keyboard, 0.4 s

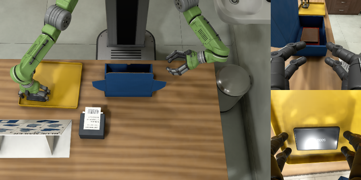R -448 1549 633, 1 100 0, 100 -1 -10, 111, tips 18 -64 147, 18 64 147, -18 64 147, -18 -63 146. L 231 1427 758, -88 47 -2, -1 1 100, 40, tips 18 28 146, 18 -28 147, -18 -28 147, -18 28 147. Base. Camera 2399, 4 92 40, 100 -4 0

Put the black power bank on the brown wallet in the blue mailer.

R> f10 w1
